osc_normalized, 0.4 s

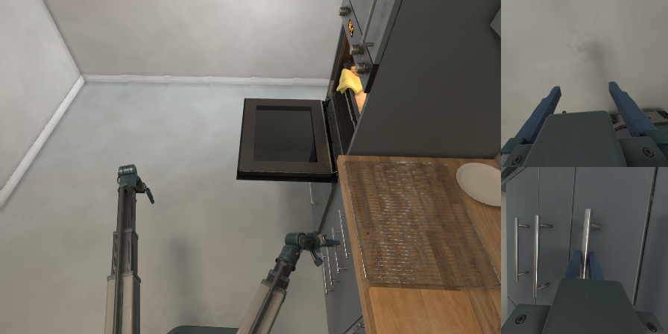R 529 -542 651, 27 -76 -60, 0 -62 78, 12. L 767 371 555, 1 0 -100, -1 -100 0, 80. Camera -52 -231 1854, 63 4 -77, 5 -100 -1

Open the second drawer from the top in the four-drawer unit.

[-0.001, 0.228, -0.002, 0.000, 0.000, 0.000, 1.00, 0.000, -0.004, 0.002, 0.000, 0.000, 0.000, -1.00]
